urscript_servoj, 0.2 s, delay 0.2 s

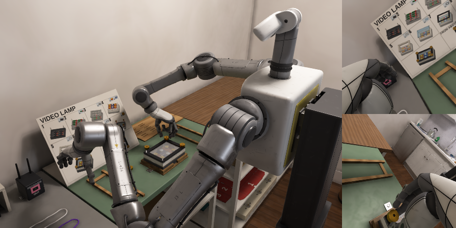R joints 84 22 -95 59 -69 104 18, 559 -48 89, -2 0 -100, -84 -55 1, 27, tips 15 29 134, 25 72 135, 7 72 135, -11 45 67. L joints 9 46 6 128 42 -93 25, 541 440 162, 0 0 -100, -100 0 0, 104, tips 7 24 126, 25 -126 126, 7 -126 127, -11 -127 123. Torso joints 796. Base. Camera -246 914 830, 56 -70 -45, -78 -63 1
servoj([1.4635, 0.3791, -1.6621, 1.0290, -1.2113, 1.8096, 0.3120]) # right
rq_move(190) # right
set_thumb([0.015, 0.029, 0.134]) # right
set_index([0.025, 0.072, 0.135]) # right
set_middle([0.007, 0.072, 0.135]) # right
set_ring([-0.011, 0.045, 0.067]) # right
servoj([0.1552, 0.8088, 0.1003, 2.2266, 0.7268, -1.6209, 0.4366]) # left
rq_move(0) # left
set_thumb([0.007, 0.024, 0.126]) # left
set_index([0.025, -0.126, 0.126]) # left
set_middle([0.007, -0.126, 0.127]) # left
set_ring([-0.011, -0.127, 0.123]) # left
set_torso([0.796])
set_base([0.000, 0.000, 0.0000])

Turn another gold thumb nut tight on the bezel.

servoj([1.6372, 0.3632, -1.8137, 1.3588, -1.5575, 1.7001, -0.2751]) # right
set_index([0.025, 0.072, 0.136]) # right
set_ring([-0.011, 0.044, 0.071]) # right
servoj([0.1603, 0.8116, 0.1023, 2.2296, 0.7319, -1.6276, 0.4402]) # left
set_thumb([0.007, 0.023, 0.126]) # left
set_ring([-0.011, -0.126, 0.123]) # left
set_torso([0.793])
set_base([0.000, 0.000, 0.0001])
